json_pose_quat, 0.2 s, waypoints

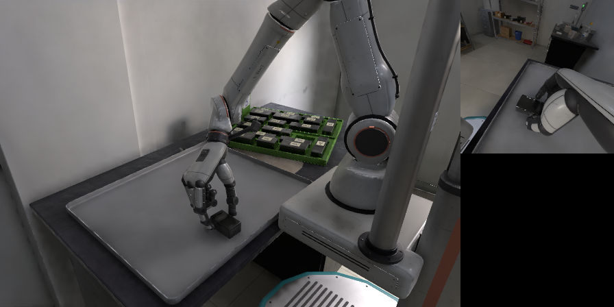R 298 276 37, -38 0 -93, 0 100 0, 36, tips 22 27 177, 22 106 178, 9 62 106, -14 57 94, -30 55 85. Camera -193 732 573, 62 -63 -46, -71 -70 0
{"arm": {"position": [0.298, 0.276, 0.037], "rotation": [0.193, -0.002, -0.981, -0.001], "gripper": 0.036, "thumb": [0.022, 0.027, 0.177], "index": [0.022, 0.106, 0.178], "middle": [0.009, 0.062, 0.106], "ring": [-0.014, 0.057, 0.094], "little": [-0.030, 0.055, 0.085]}}

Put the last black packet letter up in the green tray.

{"arm": {"position": [0.298, 0.276, 0.034], "rotation": [0.190, -0.002, -0.982, -0.001], "gripper": 0.035, "middle": [0.008, 0.062, 0.105], "ring": [-0.014, 0.058, 0.093]}}
